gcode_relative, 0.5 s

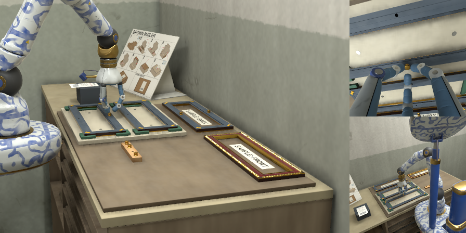R 417 132 71, 0 0 -100, 66 75 0, 17, tips 0 -16 147, 14 8 147, -14 8 147. Base. Camera 26 -1866 554, 29 92 -25, 95 -30 0

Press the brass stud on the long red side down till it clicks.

G91 G1 X-0.3 Y-0.3 Z-3.0 A0.0 B0.0 C0.0 S0.1
M100 (thumb) 0.0 8.5 0.1
M100 (index) -7.8 -4.5 0.2
M100 (middle) 7.8 -4.5 0.2
